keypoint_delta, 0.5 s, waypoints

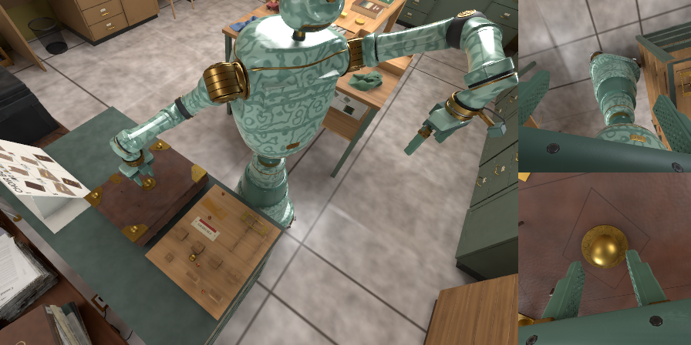R -373 876 517, 0 100 -1, 57 1 82, 45. L 502 500 443, 0 100 -1, -91 0 -42, 110. Base. Camera 1008, 7 84 54, 100 -8 0

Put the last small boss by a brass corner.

R561462424545499494457499507 L500500500500500500500501500 B500500500
